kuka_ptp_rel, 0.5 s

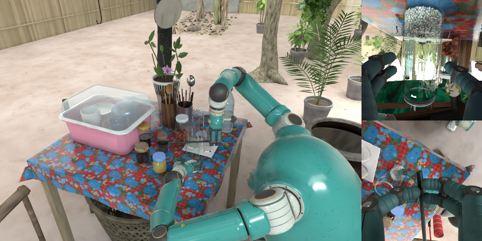R joints 137 57 -69 119 -62 98 156, 361 -63 250, 7 -4 -100, -49 87 -7, 1, tips 0 -11 129, 12 8 131, -12 8 130. L joints 85 52 -68 108 -70 16 50, 479 -105 88, 9 -95 -29, 100 9 0, 74, tips 0 45 146, 12 -47 147, -12 -47 147. Torso joints 386. Camera 94 817 886, 37 -78 -50, -91 -42 -1

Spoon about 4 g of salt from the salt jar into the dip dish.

R: PTP_REL {A1 -0.03, A2 0.06, A3 0.01, A4 0.02, A5 -0.01, A6 0.00, A7 -0.03}
R: GRIP(0.0)
L: PTP_REL {A1 2.72, A2 -4.30, A3 -3.47, A4 -3.40, A5 -2.60, A6 -2.46, A7 2.80}
L: GRIP(84.2)
L: SET_index({index_x 0.0, index_y 0.3, index_z 1.0})
L: SET_middle({middle_x 0.0, middle_y 0.3, middle_z 1.0})
